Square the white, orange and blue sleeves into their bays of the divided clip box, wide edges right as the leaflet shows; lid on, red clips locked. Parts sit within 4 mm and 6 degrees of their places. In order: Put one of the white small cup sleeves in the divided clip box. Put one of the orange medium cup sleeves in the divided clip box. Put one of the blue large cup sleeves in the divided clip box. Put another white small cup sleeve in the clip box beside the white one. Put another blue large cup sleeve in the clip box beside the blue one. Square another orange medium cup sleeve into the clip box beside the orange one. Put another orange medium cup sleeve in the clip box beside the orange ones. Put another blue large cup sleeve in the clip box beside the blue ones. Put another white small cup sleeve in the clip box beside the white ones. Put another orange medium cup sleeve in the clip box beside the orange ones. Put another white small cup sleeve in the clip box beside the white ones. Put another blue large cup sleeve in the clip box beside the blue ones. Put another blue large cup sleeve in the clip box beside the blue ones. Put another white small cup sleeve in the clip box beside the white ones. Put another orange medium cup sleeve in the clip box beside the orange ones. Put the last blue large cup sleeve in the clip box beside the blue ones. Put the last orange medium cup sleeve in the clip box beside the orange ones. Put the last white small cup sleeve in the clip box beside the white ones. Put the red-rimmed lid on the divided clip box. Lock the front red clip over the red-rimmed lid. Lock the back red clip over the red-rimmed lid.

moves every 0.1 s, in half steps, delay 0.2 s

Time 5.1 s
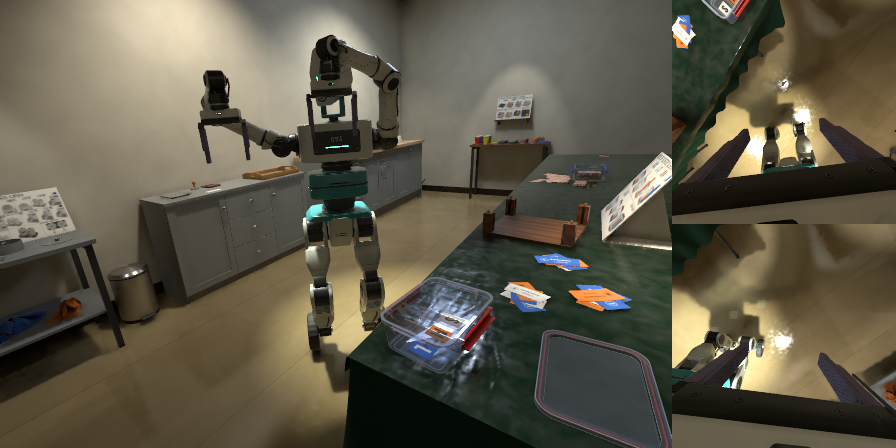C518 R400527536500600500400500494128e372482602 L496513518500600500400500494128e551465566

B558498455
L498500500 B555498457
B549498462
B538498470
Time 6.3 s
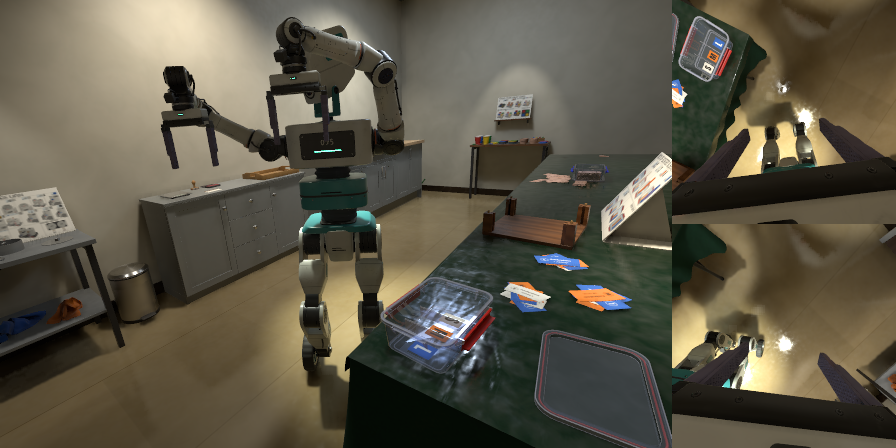C518 R385527506500600499400500509128e367482579 L478513475500600500400500509128e538465516

B560503557
B563503561
B565504562
L502500500 B564504561
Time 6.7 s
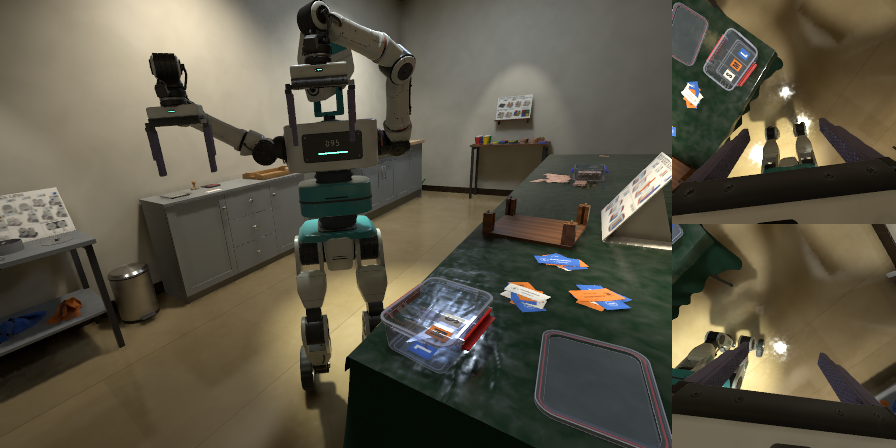C518 R402527458500600500400500490128e371482523 L499513444500600500401500490128e551465495

B561503558
B555503553
B548502547
B540502539
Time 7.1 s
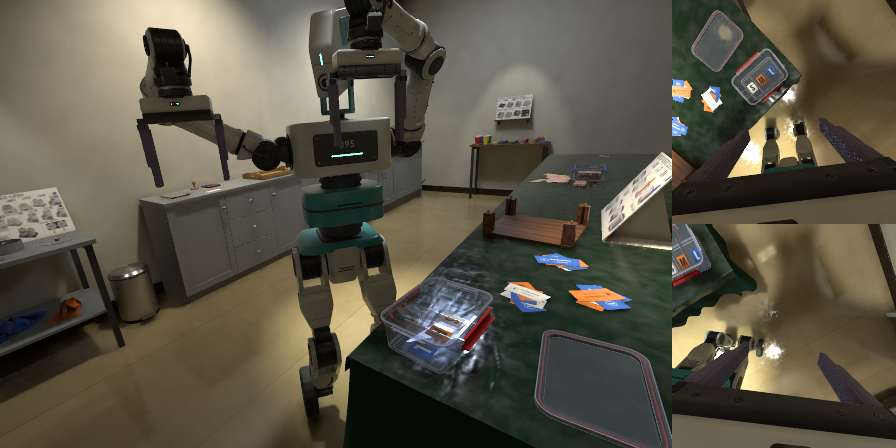C518 R423528420500600500403500474128e381481485 L521514422500600500403500474128e563465482

B531501529
L498498502 B520500518
R497498504 B508500508
R495498505 L495498503
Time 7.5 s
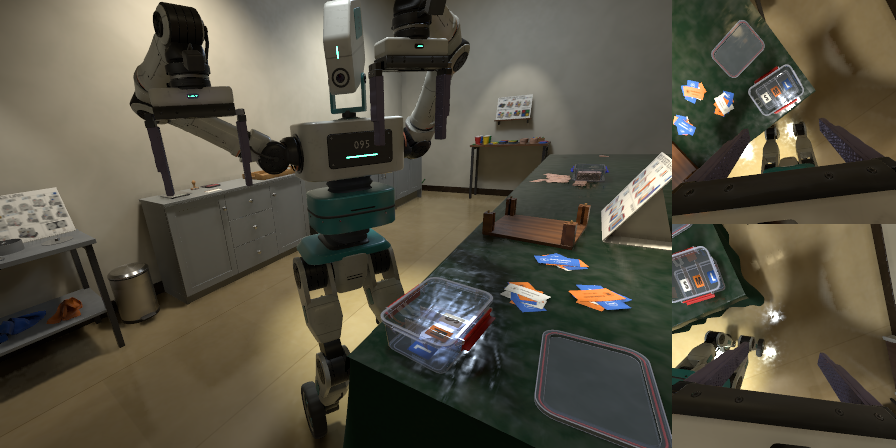C518 R441528396500600500407500464128e393481453 L538514409499600500407500464128e574465473

hold
hold
L500502498
hold
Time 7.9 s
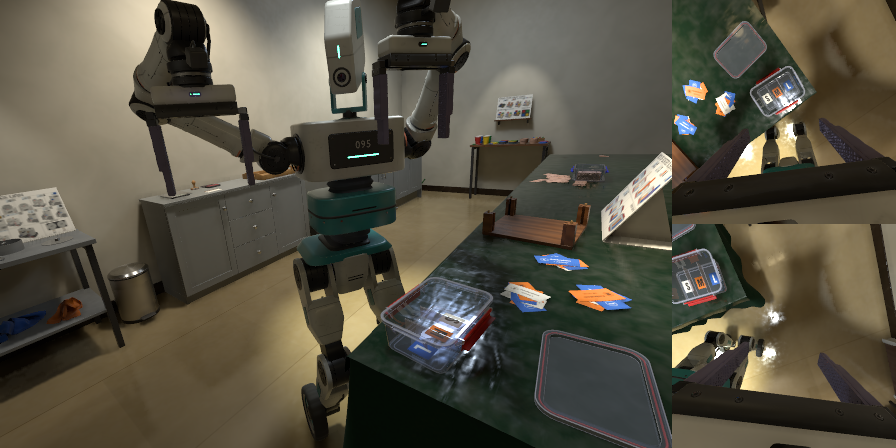C518 R441527396500600500407500463128e394482450 L538513409500600500407500463128e575465472

hold
L544520513500496500460
L589546523500494500460
L611572529500492500460e608500543
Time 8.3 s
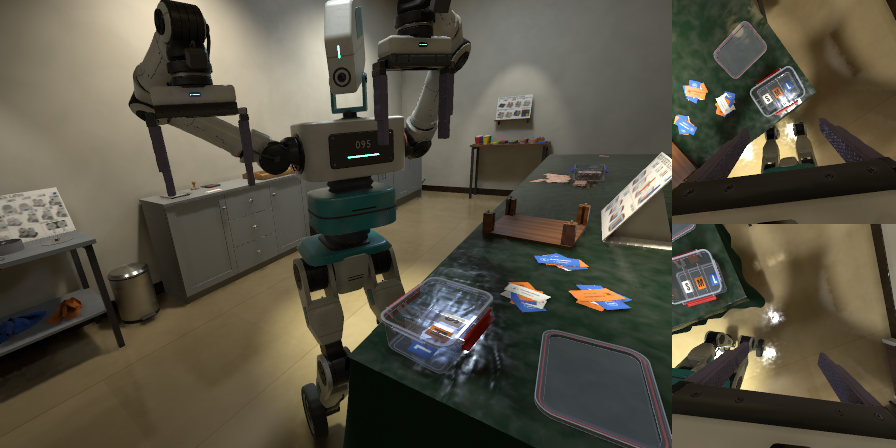C518 R441527396500600500407500463128e394482450 L542515410500600500408500462128e579464473

L608592531500492500460e602510544
L602604530500492500460e594522540
L600610529502490500471e585532534
L601612527502490500500e582542530
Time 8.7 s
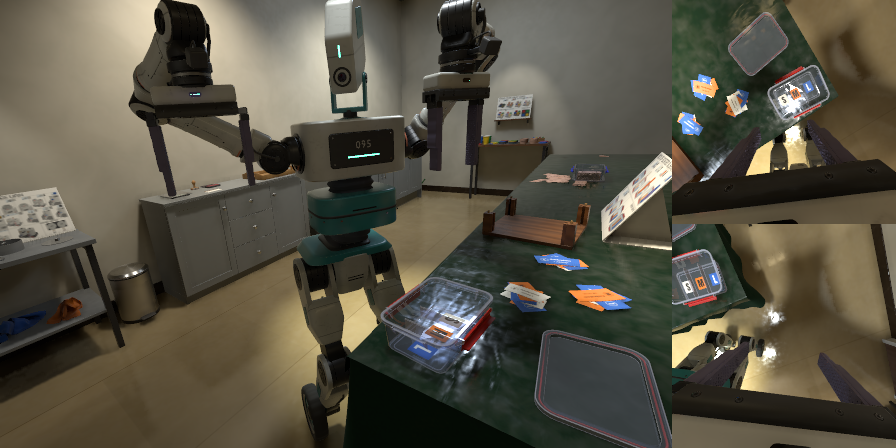C518 R441527396500600500407500463128e394482450 L563531416500600499410500457076e597465480

L599614527500492500500e585558526
L597614527500492498500e581566526
L595614526500492498500e574576526
L593614526500490500500e572588530
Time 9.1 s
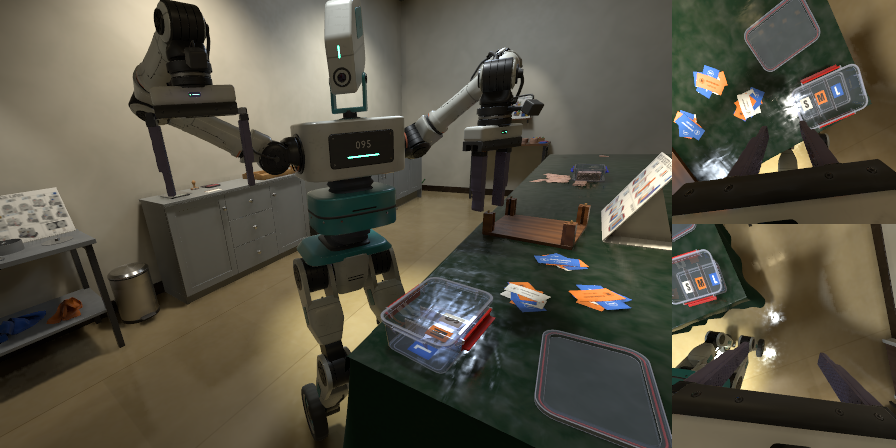C518 R441527396500600500407500463128e394482450 L585557422499600500413499451058e616475487

L593616526500490500500e561586532
L595616526500492498500e551582534
L593610526500492498500e539572532
L576588520500492498500e529562530
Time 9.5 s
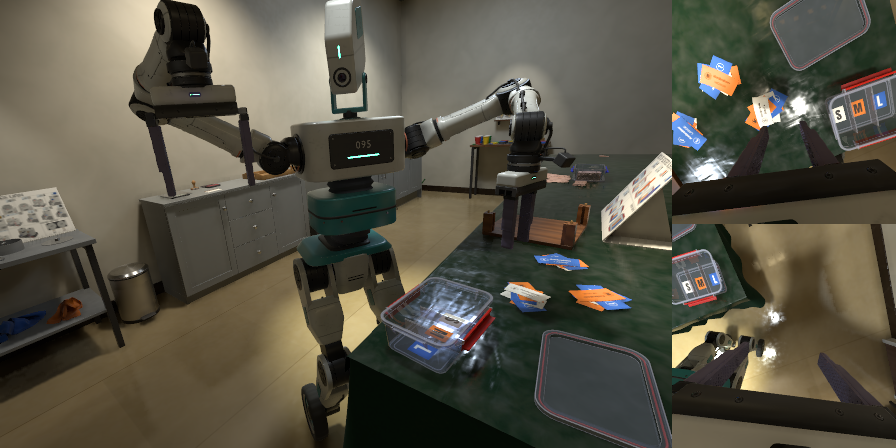C518 R442527396500600500407500463128e394482450 L605582428499600500416500445058e632493494

L554562516498494498500e520548524
L529532508
L510510502
L500502498500500500500
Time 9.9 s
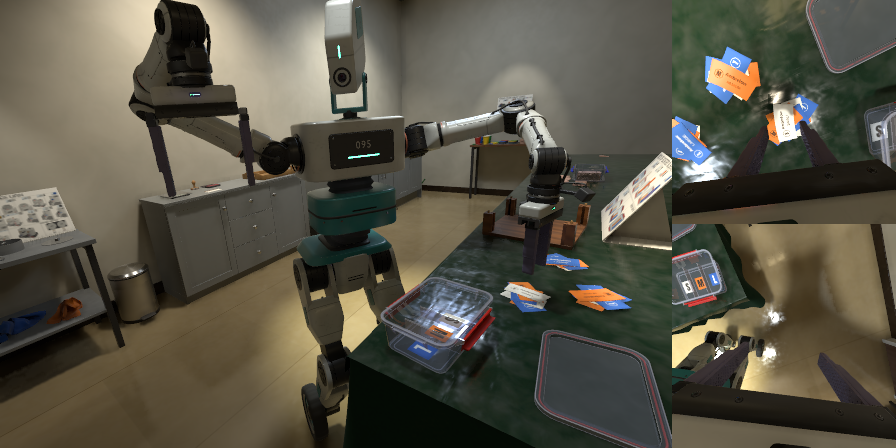C518 R442527396500600500407500463128e394482450 L620600432500600500419500441058e638507500

hold
L500498500
L500498500
hold
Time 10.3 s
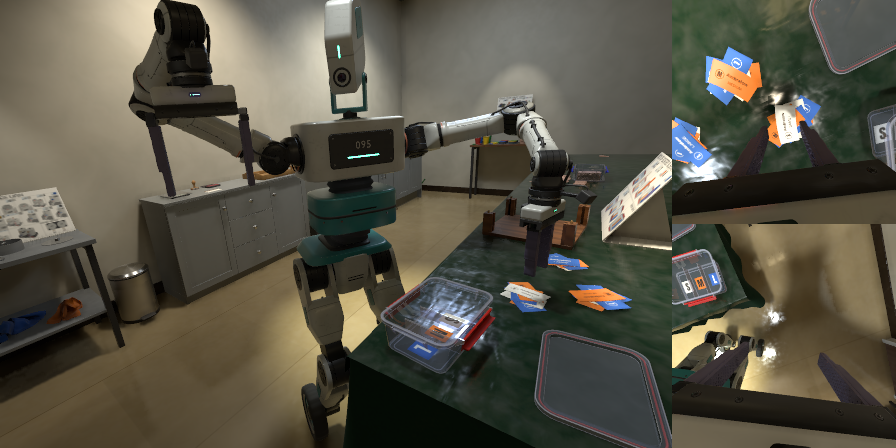C518 R441527396500600500407500463128e394482450 L621600432500600500419500441058e639508501

hold
L491544506498500502500
L484584511497500506500
L486578512
L491550506497500504500
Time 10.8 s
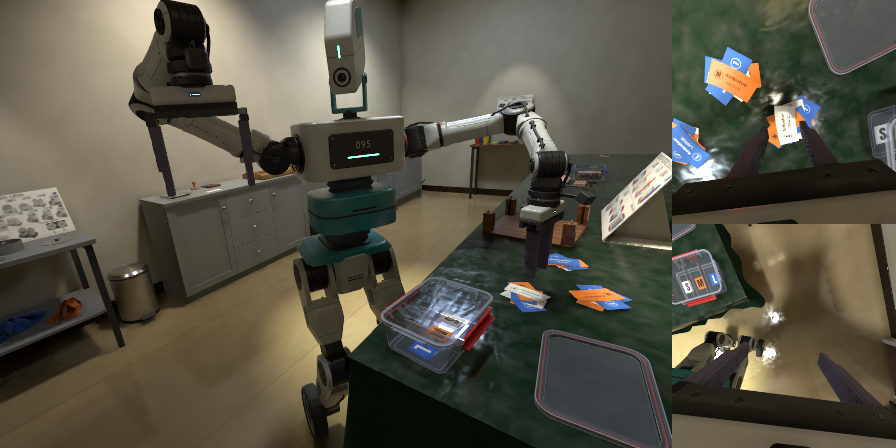C518 R441527396500600500407500463128e394482450 L620604432500600499419499441058e639510500

L493532505
L498520502
L500510500
hold
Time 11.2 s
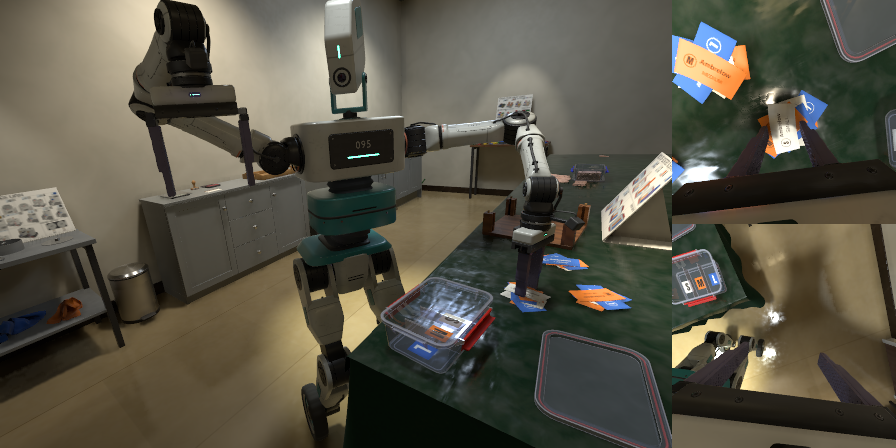C518 R441527396500600500407500463128e394482450 L618617434497600498419496441058e639516500

hold
L500506500500500500493
hold
hold
hold
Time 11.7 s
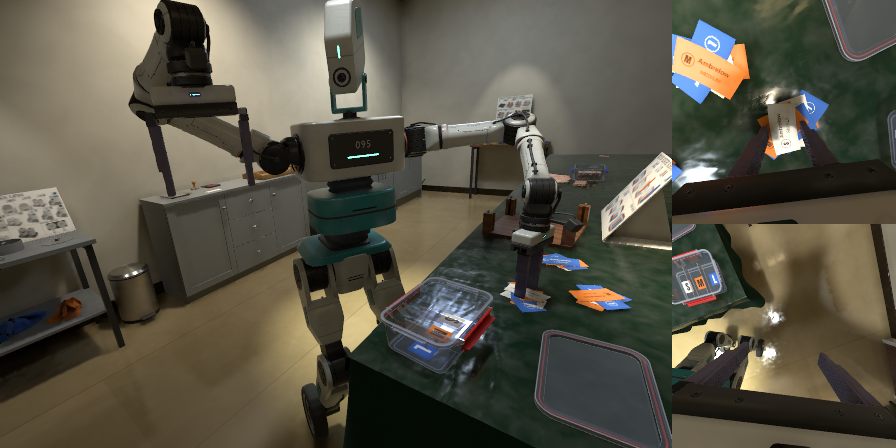C518 R441527396500600500407500463128e394482450 L618617434497600498419496441058e639516500

hold
L500506500500500500495
hold
hold
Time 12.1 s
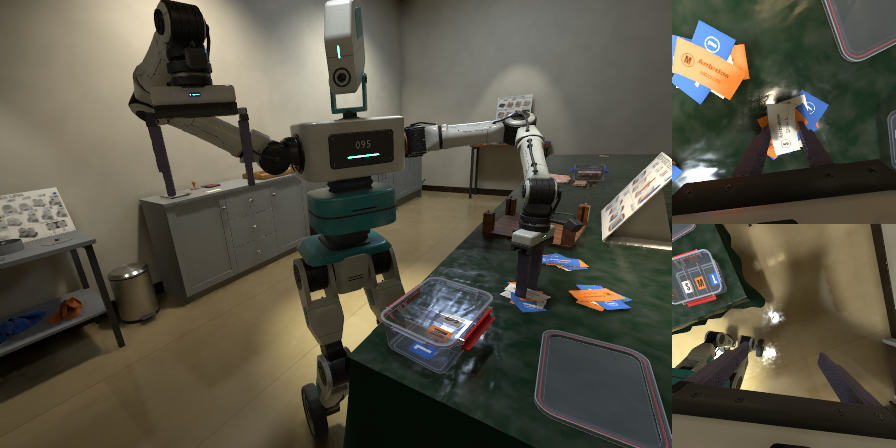C518 R441527396500600500407500463128e394482450 L618617434497600498419496441050e639516499

hold
L500506502
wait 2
L500492502500500500490
L498478502500506500500
L487458493503532496500
L474448489507562493500
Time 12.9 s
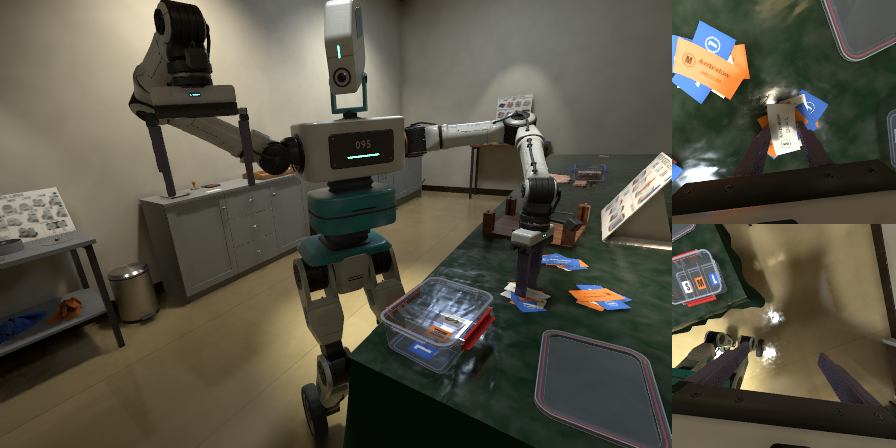C518 R441527395500600500407500463128e394482450 L617616434497600498419496442050e639516500

L459446482510580492500
L449448478512590492500e472472444
L442454475514594492500e464472434
L436460472515594495500e457480429
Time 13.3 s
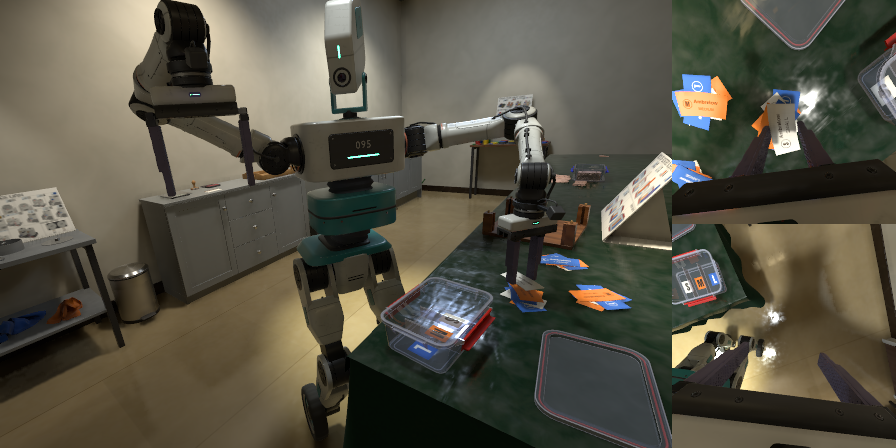C518 R441527396500600500407500463128e394482450 L609604430503600504400503496049e636510492

L435468469517592497500e452486430
L433474469518592499500e446486431
L430478470520592502500
L429480468522592502500
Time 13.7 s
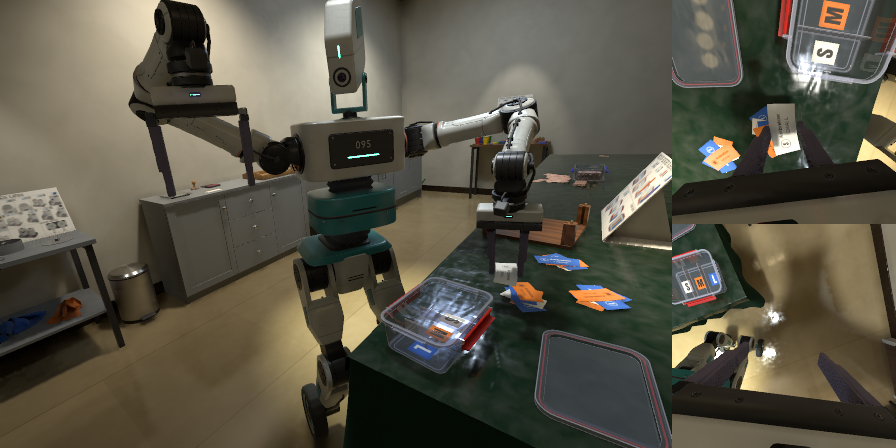C518 R441527396500600500407500463128e394482450 L595596424511599512422502563049e625506476

L429486468524590504500
L429490468525590507500e424506439
L429494468527590509500
L429496468529590510500
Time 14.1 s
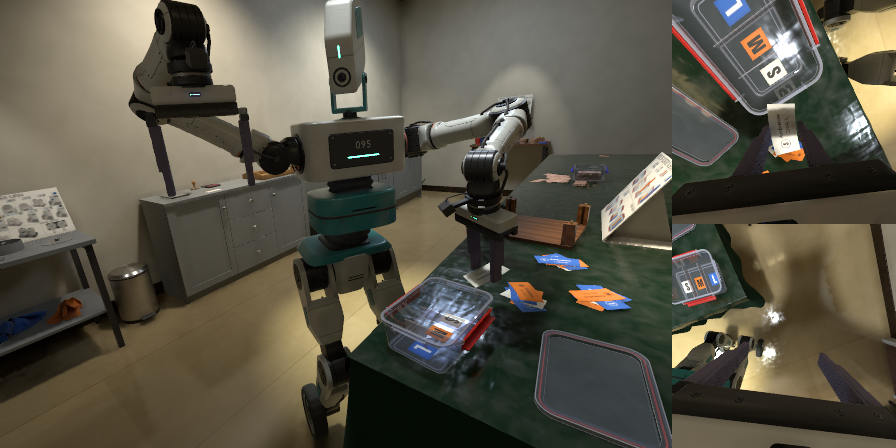C518 R441527396500600500407500463128e394482450 L579593417519596519481484597049e609507462

L429502466530590512500
L431506467530586512500e400528459
L444508475524570511500e414524469
L461508482517550509500e440518483
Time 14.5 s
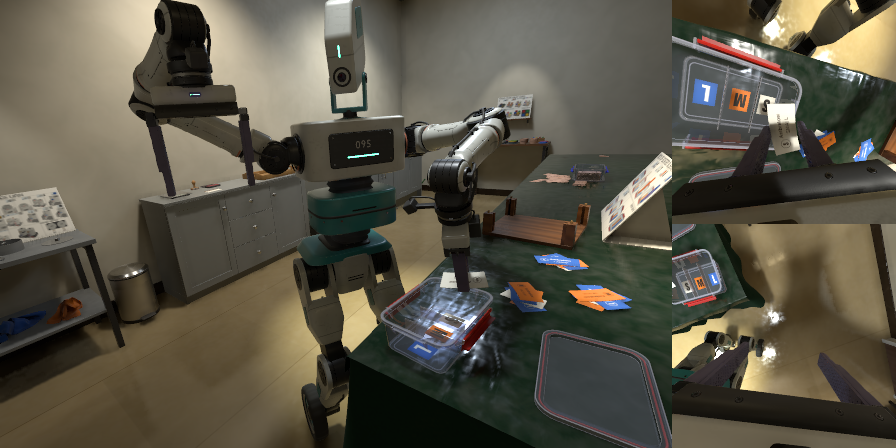C518 R441527396500600500407500463128e394482450 L565593411525593526539465585049e594512453

L481506490509526506500
L494504497502510502500
hold
L500500500500500500500
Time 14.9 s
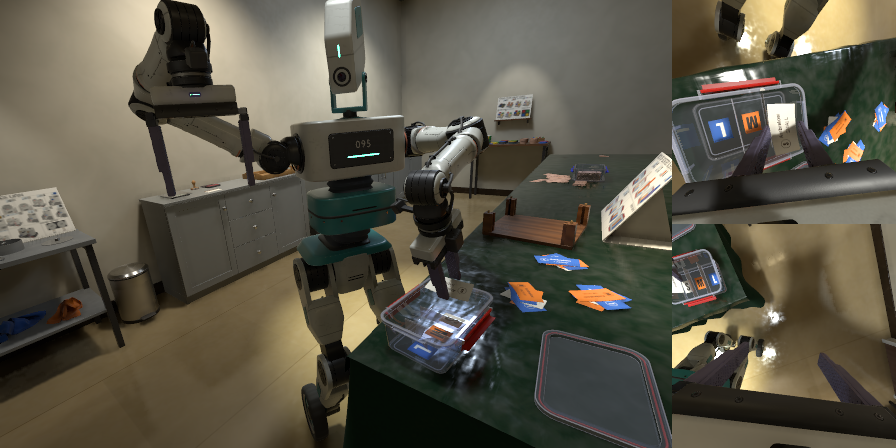C518 R441527396500600500407500463128e394482450 L558594407529591528565460564049e580516449

hold
L500500500
hold
hold
